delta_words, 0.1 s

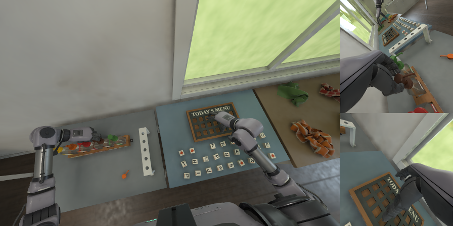R 285 697 197, 0 100 0, -60 0 80, 96, tips 15 -12 123, 26 105 124, 5 106 125, -16 106 122, -40 102 103. L -452 702 101, 0 100 0, -97 0 -23, 30, tips 15 -23 124, 22 -67 126, 5 -69 125, -11 -40 66, -27 -37 59. Base. Camera 1710, 0 93 36, 100 0 0

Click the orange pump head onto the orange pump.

R right 0t500500500i500500500r500500500 L down 2 near 1 tipaway 0 close 8t500496500i499504500m500505500r500500500l500500500 B500500500
